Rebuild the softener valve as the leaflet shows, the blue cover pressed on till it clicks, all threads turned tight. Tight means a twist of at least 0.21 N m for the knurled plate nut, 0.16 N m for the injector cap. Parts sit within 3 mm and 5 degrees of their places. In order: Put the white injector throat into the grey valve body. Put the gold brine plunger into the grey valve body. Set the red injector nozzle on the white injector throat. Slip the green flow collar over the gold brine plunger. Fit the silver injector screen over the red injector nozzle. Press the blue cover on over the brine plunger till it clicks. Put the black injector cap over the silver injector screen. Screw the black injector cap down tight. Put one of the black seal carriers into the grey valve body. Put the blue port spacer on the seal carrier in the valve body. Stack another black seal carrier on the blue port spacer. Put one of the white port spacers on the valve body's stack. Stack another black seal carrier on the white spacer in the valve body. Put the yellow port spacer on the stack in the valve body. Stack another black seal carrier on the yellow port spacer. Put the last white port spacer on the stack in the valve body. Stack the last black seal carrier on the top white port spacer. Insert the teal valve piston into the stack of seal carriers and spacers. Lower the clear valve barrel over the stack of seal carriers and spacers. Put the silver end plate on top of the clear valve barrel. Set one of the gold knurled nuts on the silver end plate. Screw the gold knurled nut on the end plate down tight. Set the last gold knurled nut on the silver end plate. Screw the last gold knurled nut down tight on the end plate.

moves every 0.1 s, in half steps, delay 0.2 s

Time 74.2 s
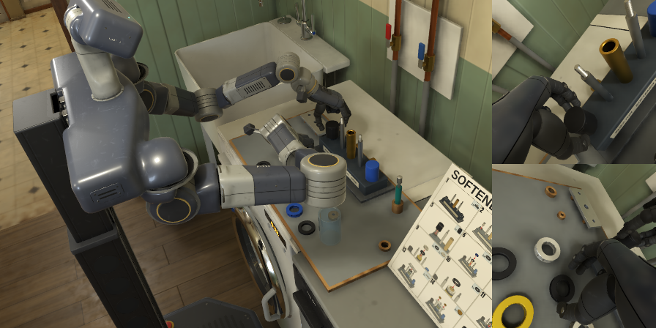C540 R504736525500600500548500588051t515514625i524580625m506580625r490540566l479539559e514667428 L535721546500600500400500491042t516482624i524424625m506424625r490460563l479461557e441702567

L501498498502388501500t500495500i500505500m500505500r500499502l500500502
L501498498502388501500t500495500
L497498496502430501500t500495500i500505500m500505500
L496500498502516501500t500501500i500505500m500501500e494500512
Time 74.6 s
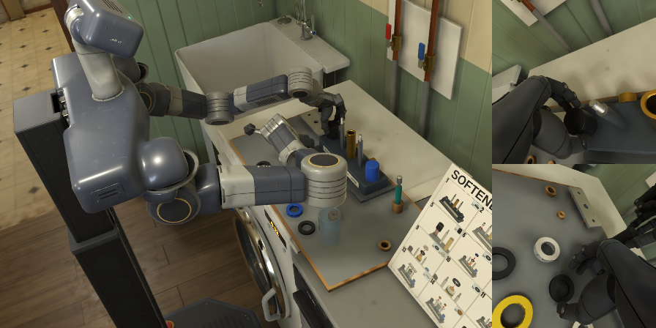C540 R505736525500600500548500588051t515514625i524580625m506580625r490540566l479539559e514667428 L536721546500600500439500421039t515480624i524426625m506427625r490460566l478461559e451701557

L496500500499584502500t500499500i499501500m500502499
L495500502499608502500t500494499i499502500m500504499r500500499l501500499
L496498500500612500500t500488498i499504499m500505499r500500497l501500497
L496500498500612500500t500487497i499506498m500505498e454502546
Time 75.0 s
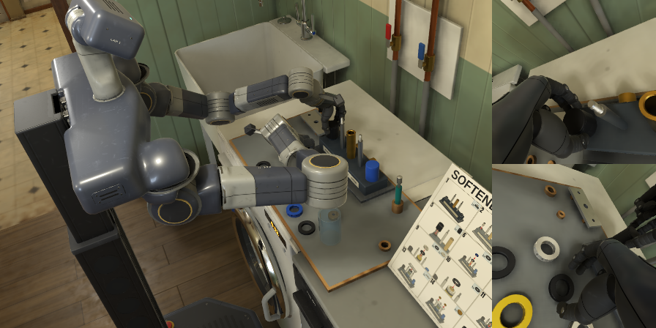C540 R505736525500600500548500588051t515514625i524580625m506580625r490540566l479539559e514667428 L536721546500600500425500434037t515480625i524429626m506428625r490460566l478461560e451701558

L498500499500610500500r500500497
L499498502500608500500i500507498m500507498r500500497l501500498
L499498502498608499500t499493499i500504500m500504500r500500499l500500499
L500498500498606499500t500499500i500501500m500501500r500500501l500500501
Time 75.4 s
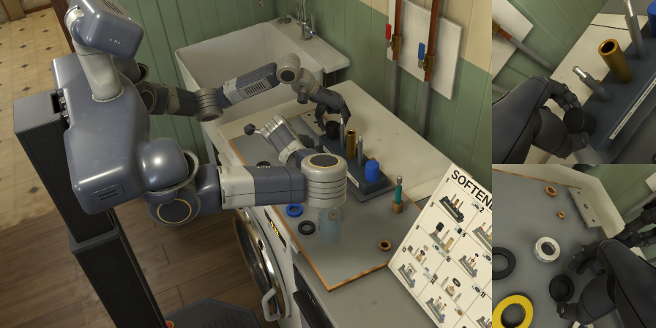C540 R505736525500600500548500588051t515514625i524580625m506580625r490540566l479539559e514667428 L535722546499600501401499511034t516478624i523429625m506428625r490460563l479461557e441702567

L500496500498594499500t500501500i499499500m500498500
L500496500498556499500t500502500i499497500m500497500l500500501
Lt499503500i500496500m500496500
Lt499503500m500496500
